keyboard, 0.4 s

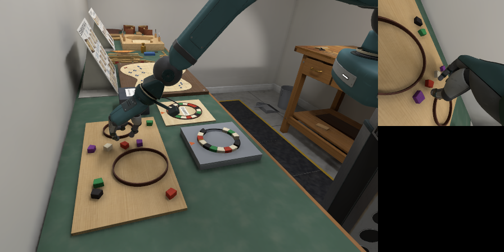R -169 379 561, -17 94 29, -87 0 -50, 16, tips 15 25 124, 15 68 126, 7 44 74. Base. Camera 429, 3 51 86, 100 -6 0

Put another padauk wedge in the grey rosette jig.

> d1 f16 s1 x1
